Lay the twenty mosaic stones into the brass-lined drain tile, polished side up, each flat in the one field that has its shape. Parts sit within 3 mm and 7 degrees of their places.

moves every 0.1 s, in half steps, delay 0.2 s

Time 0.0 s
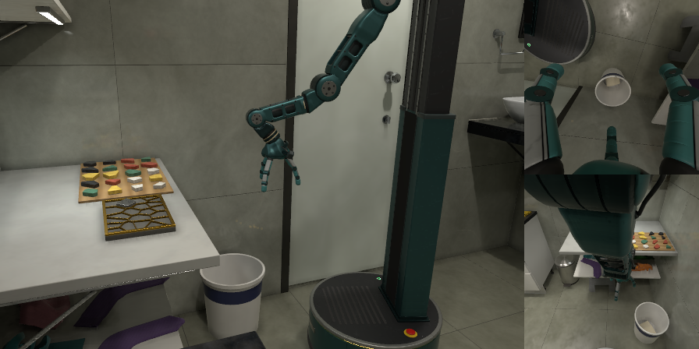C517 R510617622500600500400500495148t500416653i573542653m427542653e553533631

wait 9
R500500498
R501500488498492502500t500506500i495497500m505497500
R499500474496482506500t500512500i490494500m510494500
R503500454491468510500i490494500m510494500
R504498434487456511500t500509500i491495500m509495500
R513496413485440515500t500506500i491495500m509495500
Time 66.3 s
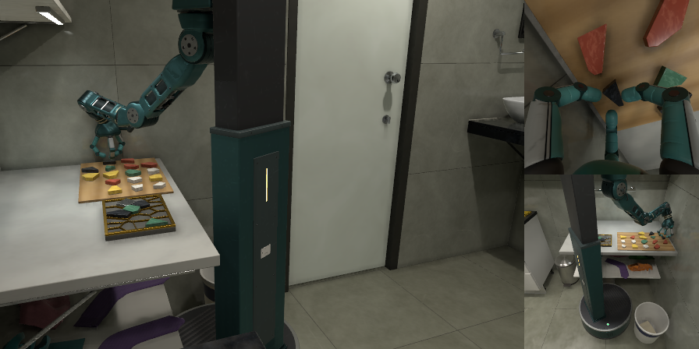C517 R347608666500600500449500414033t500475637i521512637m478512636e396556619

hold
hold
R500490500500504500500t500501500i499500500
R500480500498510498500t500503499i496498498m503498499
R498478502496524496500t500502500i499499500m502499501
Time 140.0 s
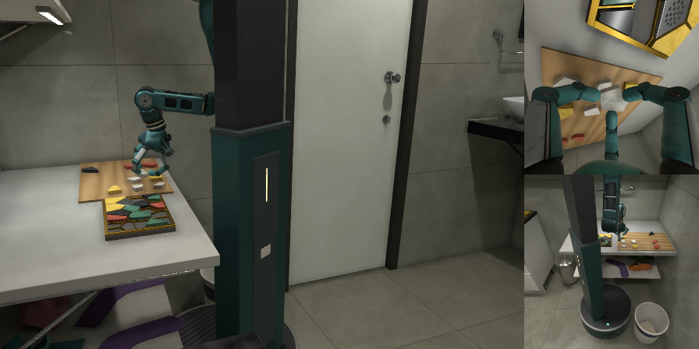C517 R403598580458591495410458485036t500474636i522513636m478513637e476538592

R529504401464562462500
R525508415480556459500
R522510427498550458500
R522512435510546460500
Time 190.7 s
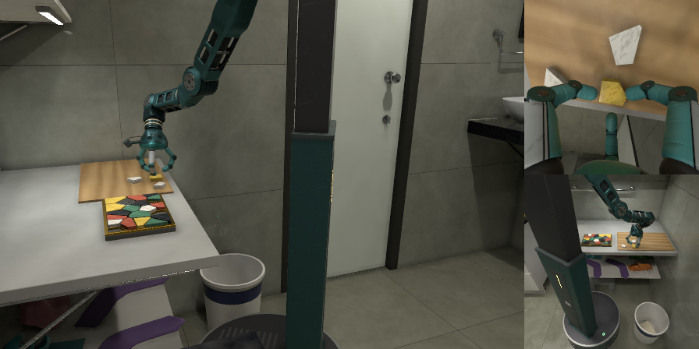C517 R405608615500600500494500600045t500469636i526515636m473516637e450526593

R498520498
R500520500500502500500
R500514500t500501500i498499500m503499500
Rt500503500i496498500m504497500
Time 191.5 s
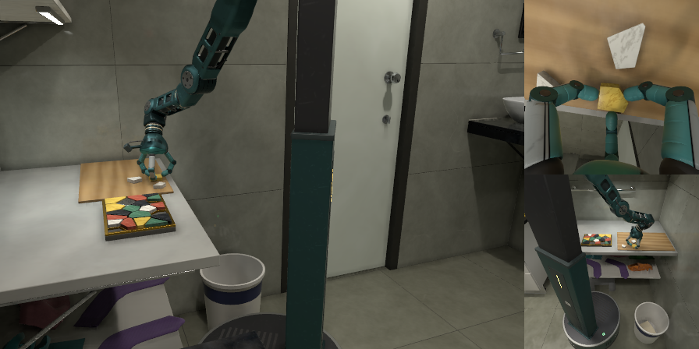C517 R405612615500600500494500600039t500471636i524514636m476514637e449525594

R500502500t500500499i498499499m503499498
Rt500502497i495497497m505497496
Rt500504497i493496496m508495495
Rt500504498i494497497m507496496
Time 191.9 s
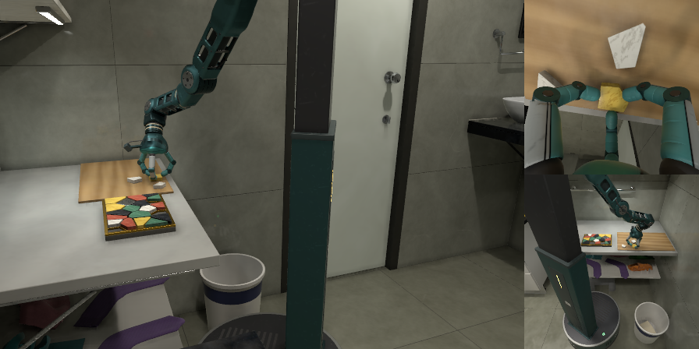C517 R405612615500600500494500600036t500473637i522513637m477513637e449525594

R500500500t500503498m506497497
R500492500m507496496
R500480498t500504498
R499462482t500503498i495497497m505497497
R502454460
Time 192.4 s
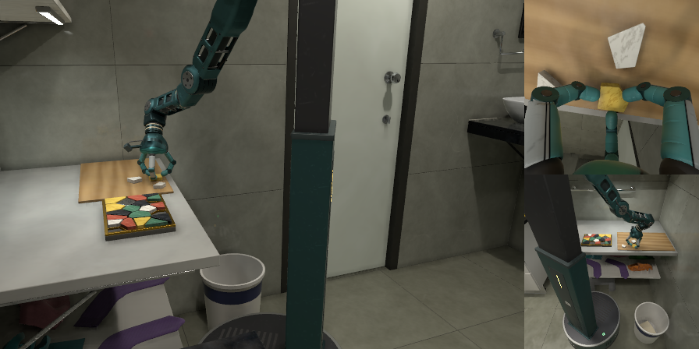C517 R405612615500600500494500600036t500473636i522513636m477513637e449525594

R506462424m506497497
R510476392i494497497
R513488377t500504498i493496496m507496496
R517496373
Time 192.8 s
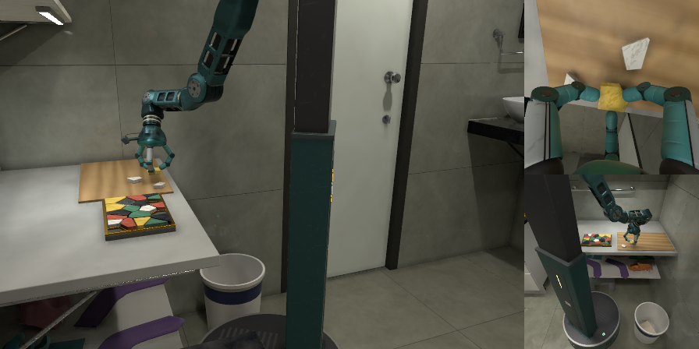C517 R405603607500600500494500600036t500473636i522513636m477513636e456532585

R521500375
R527502377
R533500378
R537500378
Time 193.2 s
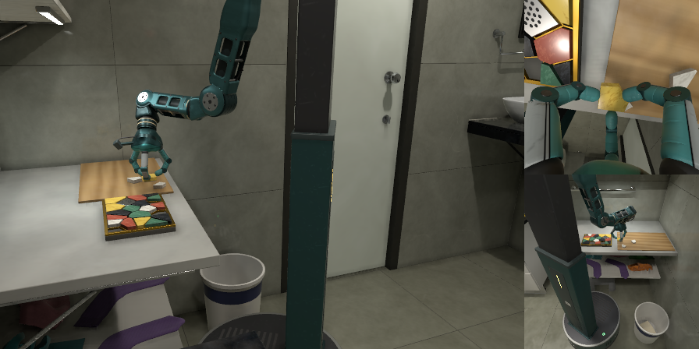C517 R409602580500600501494499600036t500473636i522513636m477513636e468538570

R541500382
R544502386
R546502398
R543504410
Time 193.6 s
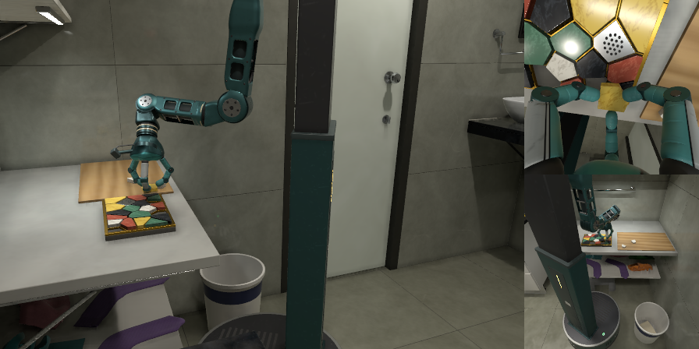C517 R416602554500600501494499600036t500473636i522513636m477513636e481541562

R538510428
R529514448
R518516469
R509516484498498500500
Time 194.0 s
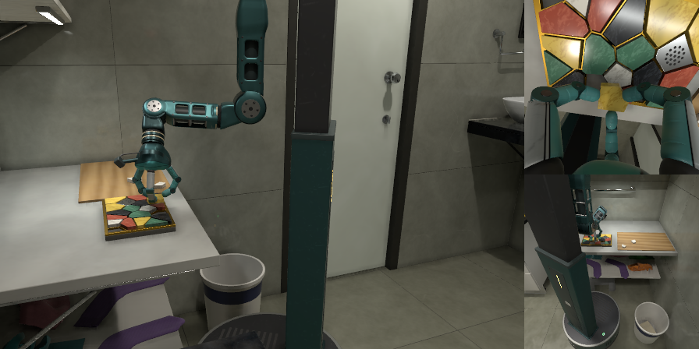C517 R426603534500600501494499600036t500473636i522513636m477513636e490541561

R502510494
hold
hold
R500500500
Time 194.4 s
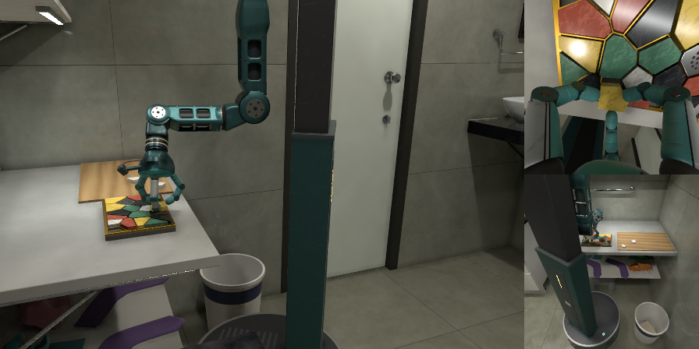C517 R428606529500600500493500600036t500473636i522513636m477513636e491541562

R500502500
R500508500502500502500
R500512500504502504500
R502514502
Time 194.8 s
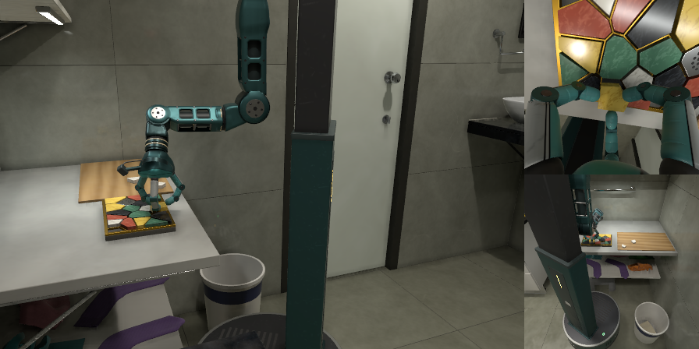C517 R428607529499600500494500600036t500473636i522513636m477513636e491541562

R502512502500500502500
R502508502
R500506500t500503499i494497497m505497497
R500504500t500501499i498499499m502499499
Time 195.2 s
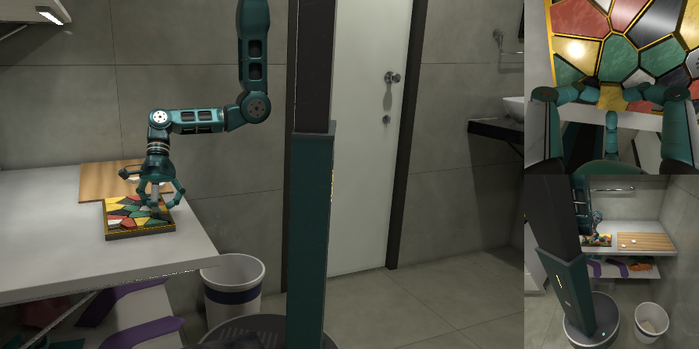C517 R428609530498600501494499600036t500473636i522513636m477513636e492541562

Rt500499500i501500500m499500500
R500498500t500498500i501501500m499501500
R500496500t500497500i502501500m498501500
Ri503502500m496502500
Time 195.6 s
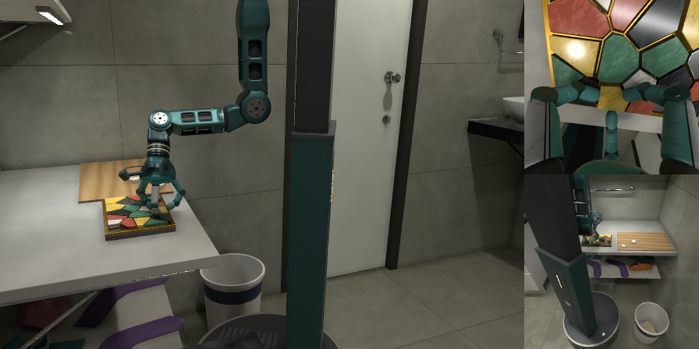C517 R428610530498600501494499600037t500473636i523513636m477513636e492541562

Ri503502500
hold
Rt500500501
R500498500
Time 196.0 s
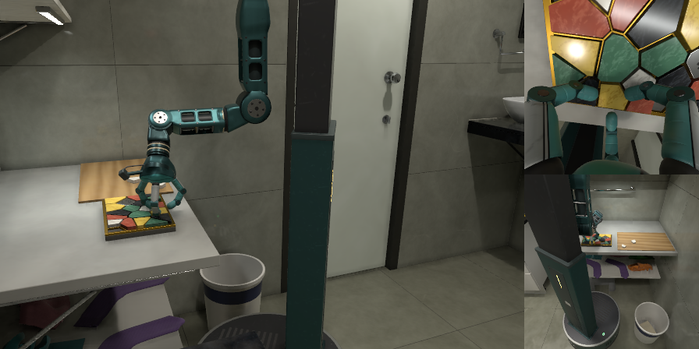C517 R428609530498600501494499600044t500470636i526515636m474515636e492541562

R500488502
R498478506500502500500t500503500i498499500m502499500
R486476527500510500500t500503499i498499499m502499499
R471478554500518500500t500504498i495497498m505497498
R458484580500526500500t500500499i499500500m501500500
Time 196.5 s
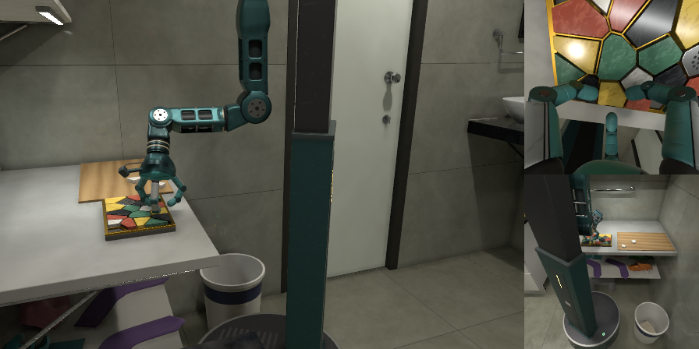C517 R428607530498600501495499600044t500470637i526515636m474515636e492541562

R449492595500530500500t500501499i498499499m502499499
R446498603500534498500t500499501i501500501m500500501
R444500607500534498500t500501501i498499500m502499500
R444500607500536500500t500503499i495497498m504497498
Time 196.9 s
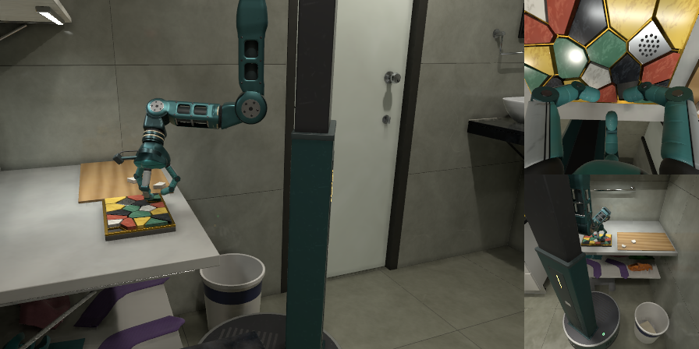C517 R420604546498600501512500599038t500473635i523513636m476514635e489541561

R444500609502536500500t500500501i500500501m500500501
R444500609502536500500
R444500609500534500500t500498501
R444500605500534500500
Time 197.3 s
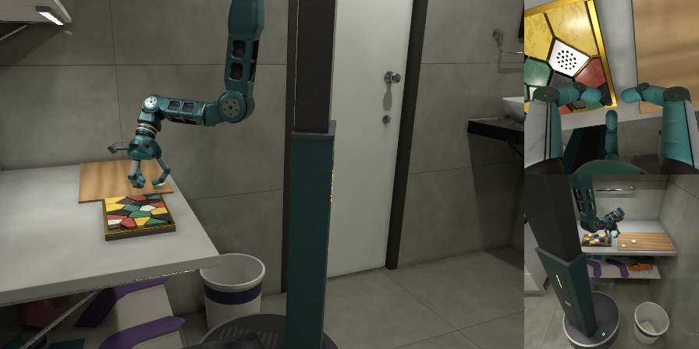C517 R407604572499600500541500591033t500474636i521512635m479512635e475540566

R444500603502534498500
R451502593502532498500
R457506582500528500500
R466510564500522502500
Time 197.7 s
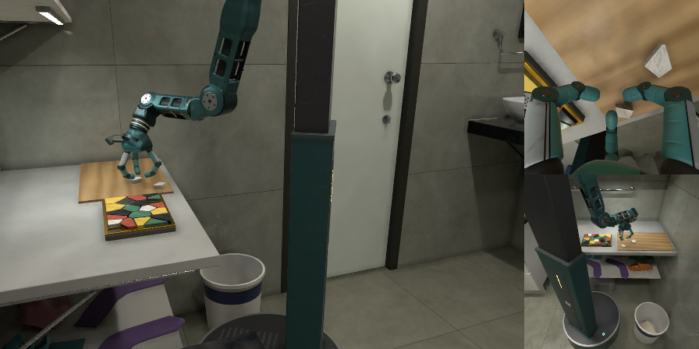C517 R397604592500600500560500580037t500473636i523513637m477513637e464537574

R475514549502516500500
R486518529502508500500
R493516512
R498510502
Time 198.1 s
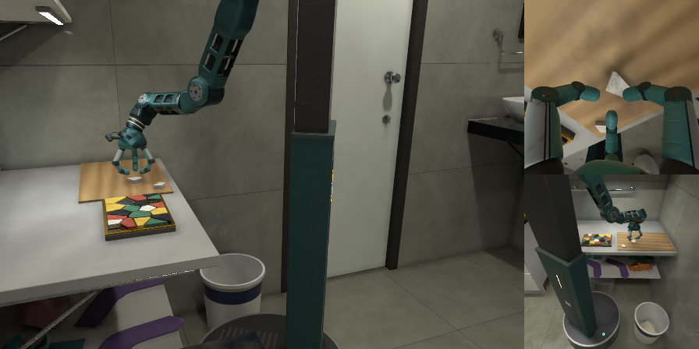C517 R389606607500600499573500568037t500473636i523513637m477513637e455532583

hold
hold
R502510500500502500500
R502520500
